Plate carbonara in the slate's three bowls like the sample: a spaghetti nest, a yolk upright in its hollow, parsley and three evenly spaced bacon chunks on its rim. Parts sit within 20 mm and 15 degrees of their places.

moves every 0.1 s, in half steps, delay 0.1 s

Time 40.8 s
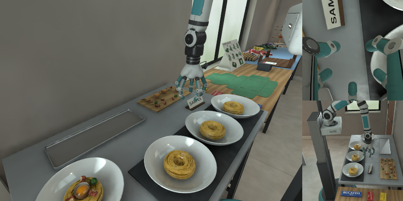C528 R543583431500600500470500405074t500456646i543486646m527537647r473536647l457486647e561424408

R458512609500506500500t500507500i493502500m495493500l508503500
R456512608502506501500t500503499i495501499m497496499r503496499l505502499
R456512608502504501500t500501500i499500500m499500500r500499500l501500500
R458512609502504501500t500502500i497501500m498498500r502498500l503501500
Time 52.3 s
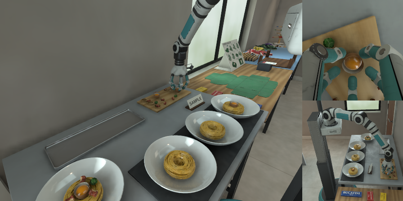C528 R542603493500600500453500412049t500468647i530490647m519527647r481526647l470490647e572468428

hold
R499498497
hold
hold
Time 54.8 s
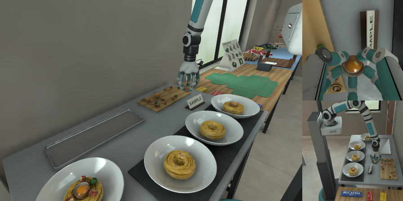C528 R551587451499600500473500404036t500476647i524493647m515522647r484522647l476492647e569430417

R526498380498482499500
R523498380498482499500
R523500380500482500500
R526500380500482500500
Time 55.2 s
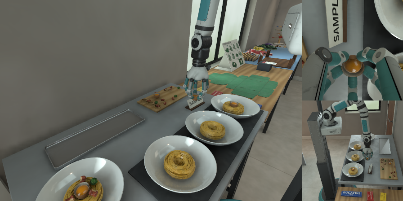C528 R555587426500600500486500401036t500476647i524493647m515522647r484522647l476492647e565424411

R526498380498482499500
R526498380498482499500
R525504384500482500500
R523508390499486502500
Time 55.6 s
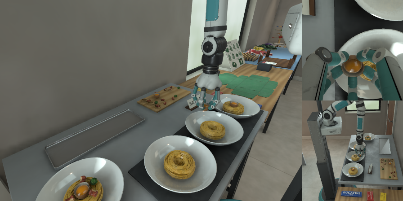C528 R560588401500600500499500400036t500476647i524493647m515522647r484522647l476492647e557423404

R520514410499490502500
R514518437
R508516467
R505508489
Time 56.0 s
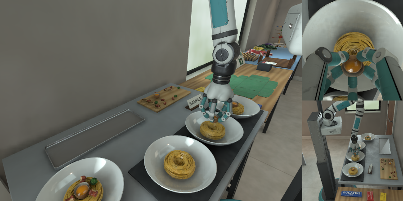C528 R563591386500600500504500400036t500476647i524493647m515522647r484522647l476492647e548429399

hold
hold
Rm497495498l504502498
hold
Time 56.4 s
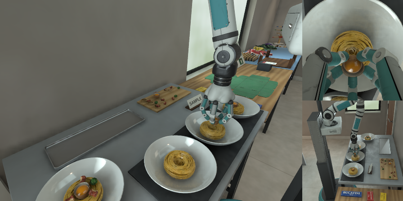C528 R563591386500600500504500400036t500476647i524493647m516522647r484522647l476493647e548429400

hold
R502500501
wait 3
R503508502
R502518504
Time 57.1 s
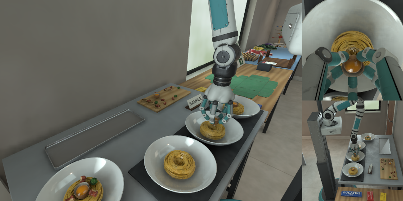C528 R563592386500600500504500400036t500476647i524493647m516522647r484522647l476493646e548429400

R503526502
R503528499
R503522499
R503514499
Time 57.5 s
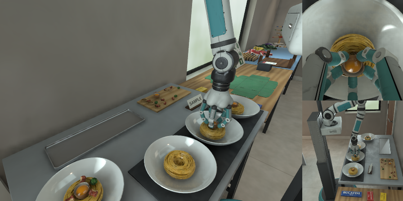C528 R563598387500600500504500400036t500476647i524493647m516522647r484522647l476493646e547436402

R503506499
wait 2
Rt500502499i497501499m498497499r502498499l502501499
Rt500499500i499500500m500499500r500499500l501500500
Ri501500500m500501500r500501500l499500500
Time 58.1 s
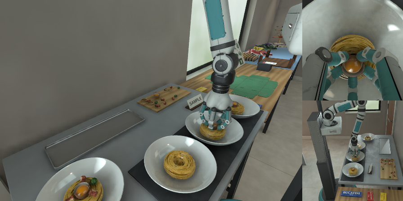C528 R563599387500600500504500400037t500475647i524493647m516522647r484522647l475493647e546437403

Rm501501500r499501500
Rt500499500i501500500l499500500
Ri501499500m501501500r499501500l499500500
Rt500495500i505498500m503504500r497504500l495498500
Rt500494500i506498500l494498500
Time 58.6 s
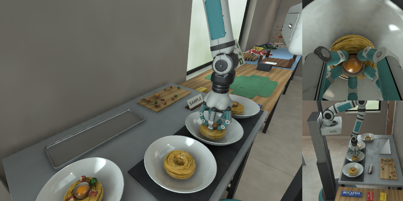C528 R563599387500600500504500400040t500474647i525492647m517524647r483524647l474492647e546437403

Rt500495499i505498499m502503499l496498499
Rm500500499r499501499l499499499
Rr501499500l500499500
Rr501499500
